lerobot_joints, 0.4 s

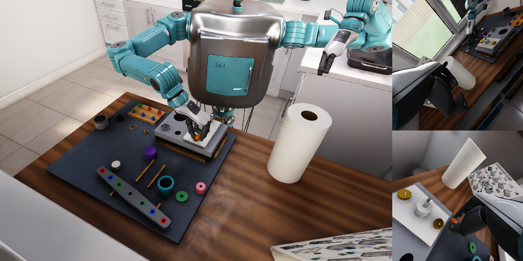R joints 89 35 -75 89 96 -65 -22, 534 -86 124, 0 -1 -100, 30 96 0, 4, tips 15 33 124, 15 60 126, 6 45 63. L joints 127 89 -77 135 109 -85 21, 330 298 280, -1 0 -100, -87 50 0, 12, tips 17 -27 106, 18 -66 108, 7 -43 74. Torso joints 307. Base. Camera 1066 -28 650, -72 -9 -68, -14 99 2
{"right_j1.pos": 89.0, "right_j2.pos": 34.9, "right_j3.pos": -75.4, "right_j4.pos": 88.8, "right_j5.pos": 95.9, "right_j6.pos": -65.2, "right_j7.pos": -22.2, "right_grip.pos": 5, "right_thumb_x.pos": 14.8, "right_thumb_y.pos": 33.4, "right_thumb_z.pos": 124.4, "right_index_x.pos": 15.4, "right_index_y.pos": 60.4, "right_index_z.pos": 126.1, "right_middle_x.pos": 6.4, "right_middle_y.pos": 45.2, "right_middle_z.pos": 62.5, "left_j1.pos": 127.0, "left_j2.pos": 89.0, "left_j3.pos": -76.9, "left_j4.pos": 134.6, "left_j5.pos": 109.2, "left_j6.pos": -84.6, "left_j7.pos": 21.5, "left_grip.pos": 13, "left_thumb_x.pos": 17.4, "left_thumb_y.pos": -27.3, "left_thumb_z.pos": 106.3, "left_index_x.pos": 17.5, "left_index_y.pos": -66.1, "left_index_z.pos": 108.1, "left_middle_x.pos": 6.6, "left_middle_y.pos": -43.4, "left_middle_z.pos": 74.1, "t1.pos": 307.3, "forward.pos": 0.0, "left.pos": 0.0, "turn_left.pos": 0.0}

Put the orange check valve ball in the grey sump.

{"right_j1.pos": 91.3, "right_j2.pos": 43.6, "right_j3.pos": -78.7, "right_j4.pos": 103.3, "right_j5.pos": 85.1, "right_j6.pos": -61.2, "right_j7.pos": 3.3, "right_grip.pos": 0, "right_thumb_x.pos": 15.8, "right_thumb_y.pos": 42.5, "right_thumb_z.pos": 121.7, "right_index_x.pos": 16.6, "right_index_y.pos": 51.8, "right_index_z.pos": 122.9, "right_middle_x.pos": 6.4, "right_middle_y.pos": 45.2, "right_middle_z.pos": 62.5, "left_j1.pos": 127.2, "left_j2.pos": 88.8, "left_j3.pos": -76.7, "left_j4.pos": 134.4, "left_j5.pos": 109.3, "left_j6.pos": -84.9, "left_j7.pos": 21.6, "left_grip.pos": 13, "left_thumb_x.pos": 17.4, "left_thumb_y.pos": -27.0, "left_thumb_z.pos": 106.8, "left_index_x.pos": 18.1, "left_index_y.pos": -66.1, "left_index_z.pos": 108.1, "left_middle_x.pos": 6.6, "left_middle_y.pos": -43.6, "left_middle_z.pos": 73.6, "t1.pos": 305.8, "forward.pos": 0.0, "left.pos": 0.0, "turn_left.pos": 0.0}
